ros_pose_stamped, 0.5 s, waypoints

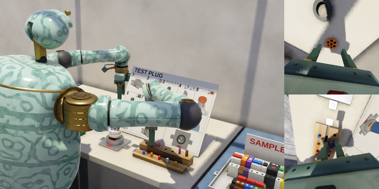R 437 -188 58, 0 0 -100, 76 65 0, 22. L 638 236 77, 0 1 -100, 80 61 1, 65. Base. Camera -456 -1060 748, 64 67 -37, 73 -69 2
right_pose: {position: {x: 0.4374, y: -0.1885, z: 0.0584}, orientation: {x: -0.419, y: -0.908, z: 0.002, w: 0.000}}
right_gripper: {position: 0.0220}
left_pose: {position: {x: 0.6378, y: 0.2358, z: 0.0766}, orientation: {x: -0.444, y: -0.896, z: -0.005, w: 0.003}}
left_gripper: {position: 0.0648}
base: {forward: 0.0000, left: 0.0000, turn_left: 0.000}

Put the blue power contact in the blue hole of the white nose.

right_pose: {position: {x: 0.4384, y: -0.1877, z: 0.0588}, orientation: {x: -0.419, y: -0.908, z: -0.002, w: 0.000}}
right_gripper: {position: 0.0080}
left_pose: {position: {x: 0.6378, y: 0.2358, z: 0.0764}, orientation: {x: -0.444, y: -0.896, z: -0.005, w: 0.003}}
base: {forward: 0.0000, left: 0.0003, turn_left: 0.000}
